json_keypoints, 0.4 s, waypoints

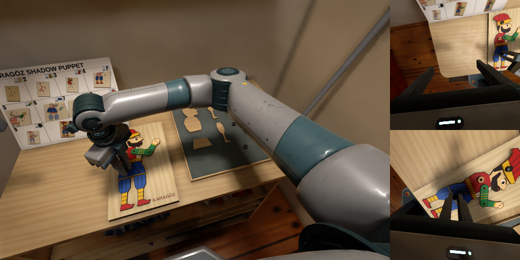R 480 124 64, 0 0 -100, 82 -58 0, 15. L 529 410 295, 0 0 -100, 0 -100 0, 128. Base. Head -16 49. Camera 131 -18 604, 63 -18 -75, -28 -96 0
{"right": {"points": [480.7, 124.7, 183.6, 466.1, 134.2, 63.7, 494.5, 114.2, 63.6]}, "left": {"points": [529.5, 410.4, 415.3, 529.3, 336.4, 295.3, 529.3, 484.4, 295.3]}, "base": [0.0, 0.0, 0.000], "head": [-0.279, 0.849]}

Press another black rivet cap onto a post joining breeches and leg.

{"right": {"points": [478.4, 137.7, 176.7, 470.3, 143.8, 56.7, 486.7, 132.3, 56.7]}, "left": {"points": [529.6, 409.9, 415.4, 529.4, 336.0, 295.4, 529.3, 484.0, 295.4]}, "base": [0.1, 0.0, 0.000]}
